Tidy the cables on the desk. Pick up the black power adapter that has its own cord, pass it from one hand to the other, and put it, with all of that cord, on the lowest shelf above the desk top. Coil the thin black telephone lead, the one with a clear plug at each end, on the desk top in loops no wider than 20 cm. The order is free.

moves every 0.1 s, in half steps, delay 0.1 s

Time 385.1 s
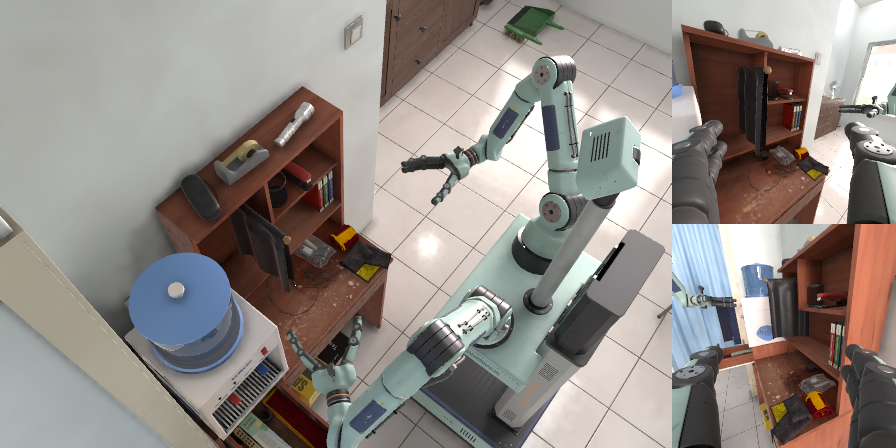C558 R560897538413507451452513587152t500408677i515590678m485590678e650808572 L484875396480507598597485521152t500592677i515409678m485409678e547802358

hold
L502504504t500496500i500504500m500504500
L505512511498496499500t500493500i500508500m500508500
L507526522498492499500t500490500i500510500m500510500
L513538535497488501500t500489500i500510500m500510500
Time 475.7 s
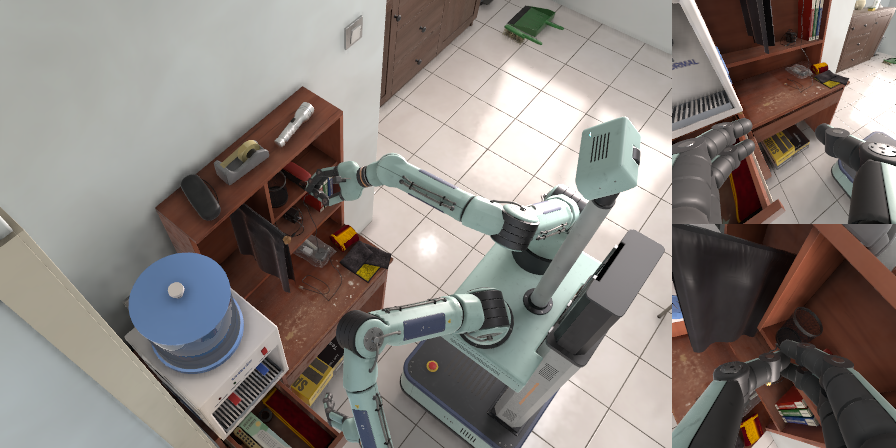C558 R469860501421558520486452587000t500497676i515504679m485505677e599821442 L500929368468553578592500538081t500553676i515449678m485449678e508831377

R429546462513500492500t500519489i500483491m500486493e444578501
R451574469507502486500t500521488i500481491m500485493
R470590477505502482500t500522487i500481490m500484492
R483596482503502481500t500517490i500484492m500488494
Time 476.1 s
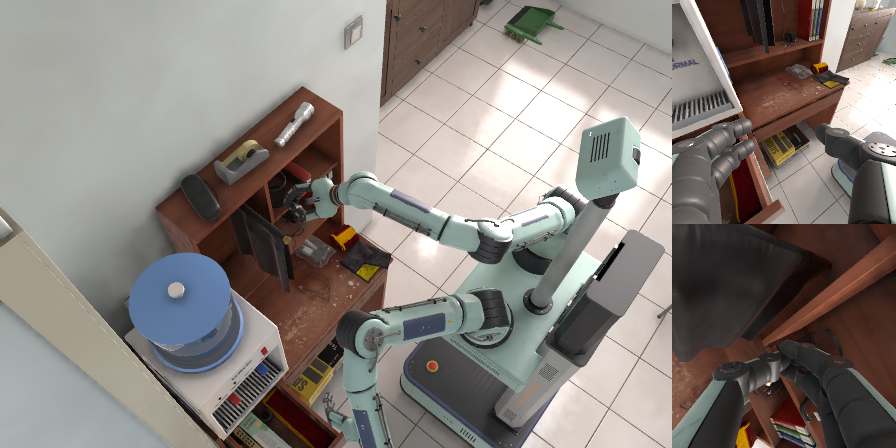C558 R455872493427563526483446582000t500497676i515504678m485505677e588836443 L500929368468553578593500538081t500553676i515449678m485449678e508831377

R495600482500500483500t500512494i500489495m500492497
R503600481496498485500t500510496i500490496m500494498
R513598480496498485500
R523596480497498486500t500510495
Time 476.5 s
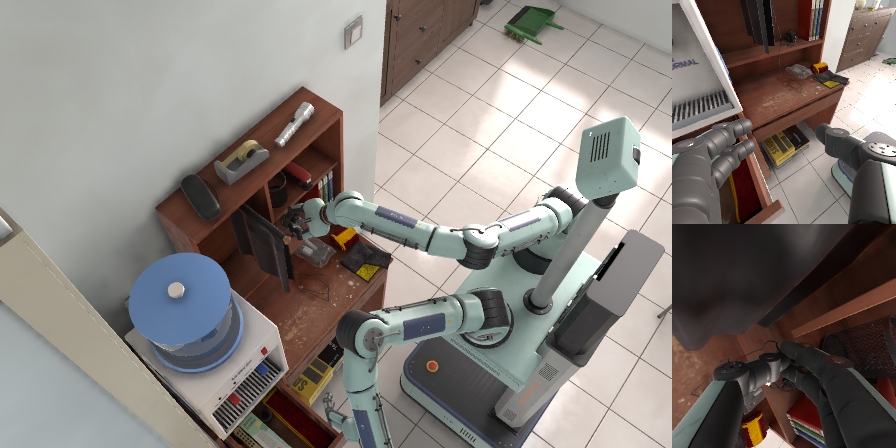C558 R455893489436572526476449582000t500497676i515504679m485505677e584845444 L500929368468553578593500538081t500553676i515449678m485449678e508831377

R531594480497498486500m500493497
R532588481498498484500e502532482
R526568486499498487500
R517542492500498493500
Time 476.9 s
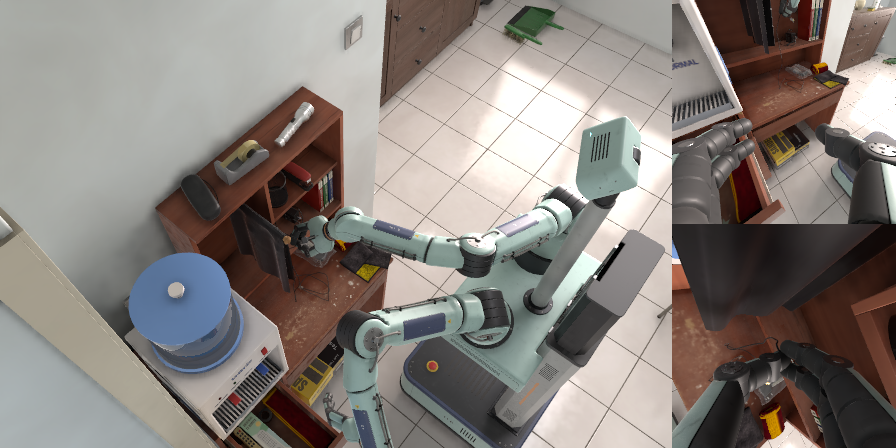C558 R461913485443579524469453583000t500497676i515504679m485505677e585851440 L500929368468553578593500538081t500553676i515449678m485449678e508831377

R509518497
hold
R500500500498500499500
hold
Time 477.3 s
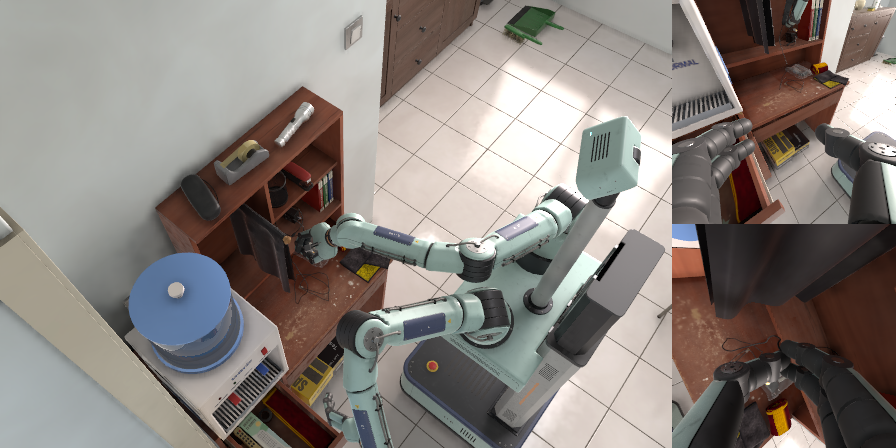C558 R463917484444580524468453582000t500497676i515504679m485505677e585851439 L500929368468553578593500538081t500553676i515449678m485449678e508831377

hold
R500498500
R507500497501500498500
R519506493501500496500e512484493
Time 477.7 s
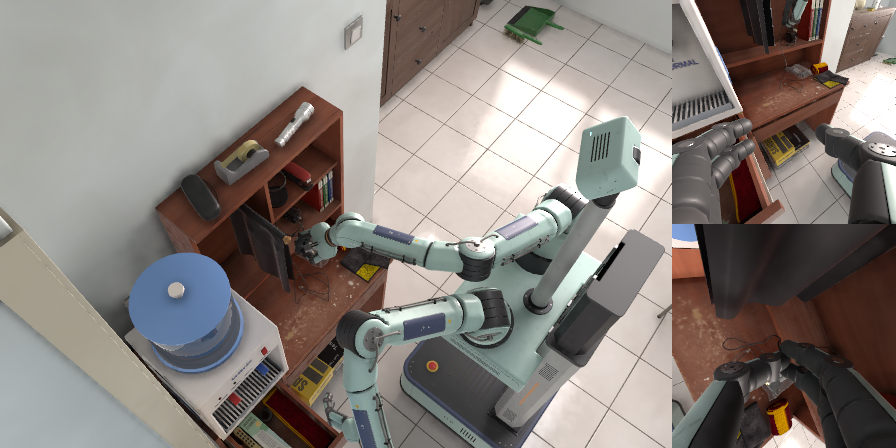C558 R463917484445580523468454583000t500497676i515504679m485505677e585851439 L500929368468553578593500538081t500553676i515449678m485449678e508831377

R541516482500500493500e522476481
R570526472501500488500e537468467
R590534467503498485500e547466459
R597536471504498483500t500511495i500489495m500492497
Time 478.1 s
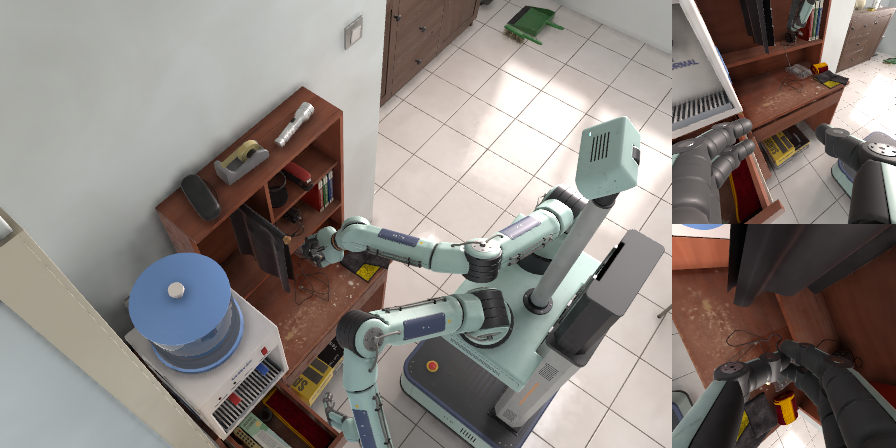C558 R474921480450583523465456582000t500497676i515504679m485505677e592845433 L500929368468553578593500538081t500553676i515449678m485449678e508831377

R597538488505498479500t500513493i500487494m500491496
R596536507505496479500t500516492i500485493m500489495
R592536528504496476500t500518490i500484492m500487494
R585534550504496476500t500520489i500482491m500485493
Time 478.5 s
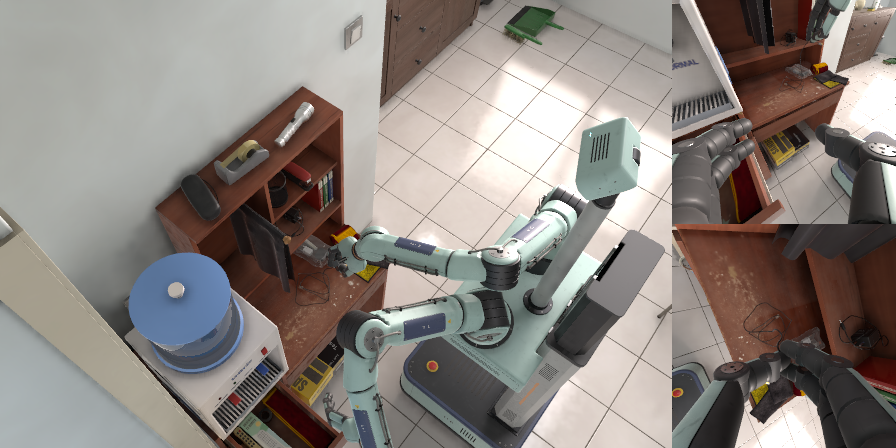C558 R495929478460588525457458580000t500497676i515504679m485505677e600840427 L500929368468553578593500538081t500553676i515449678m485449678e508831377

R567534572503494478500t500522487i500480490m500483492
R549532589502494479500e468492534
R524532596502496482500t500520489i500482491m500485493
R498530600502496489500t500514492i500487493m500490495
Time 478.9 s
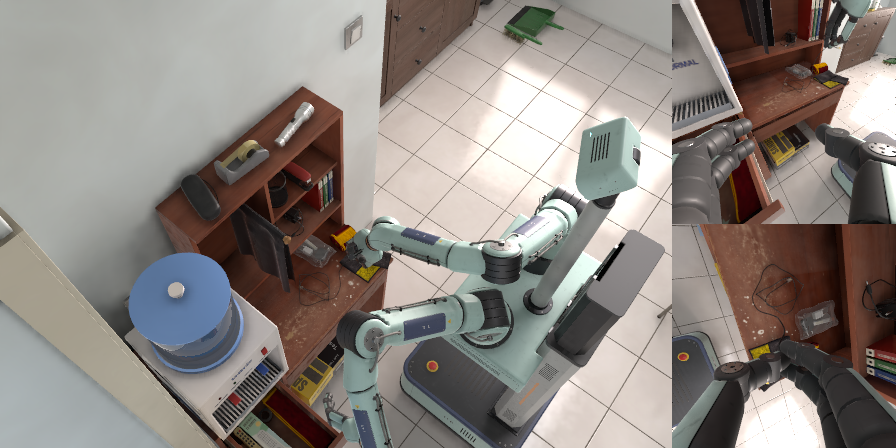C558 R508936494473593525447464577000t500497676i515504679m485505677e595838434 L500929368468553578593500538081t500553676i515449678m485449678e508831377

R473532597502496494500t500510495i500490495m500493497
R453530591501496498500
R435534574503496502500
R421540553506494506500t500513493i500488494m500491496
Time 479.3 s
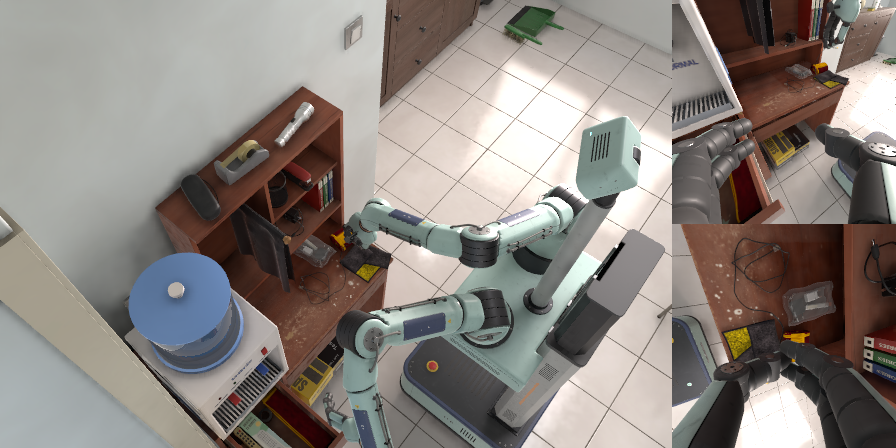C558 R501943514476594526444465575000t500497676i515504679m485505677e581844449 L500929368468553578593500538081t500553676i515449678m485449678e508831377

R417548523506492509500t500515492i500486493m500489495
R418558493506488509500t500518490i500484492m500487494
R425562464506488509500t500520489i500482491m500485493e482582502
R434564444505492511500t500522487i500480490m500484492e493578488
